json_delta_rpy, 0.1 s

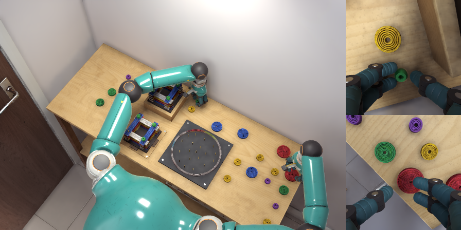R 520 -391 85, 1 0 -100, 59 81 1, 26, tips 0 -22 146, 12 21 146, -12 21 146. L 641 137 17, -1 1 -100, 37 93 1, 17, tips 0 18 146, 12 -16 147, -12 -16 146. Base. Camera -199 -310 1612, 39 27 -88, 54 -84 -2

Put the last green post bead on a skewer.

{"left": {"grip": 0.06, "thumb": {"thumb_x": 0.0, "thumb_y": -1.3, "thumb_z": 0.0}, "index": {"index_x": 0.0, "index_y": 1.3, "index_z": 0.0}, "middle": {"middle_x": 0.0, "middle_y": 1.3, "middle_z": 0.0}}}
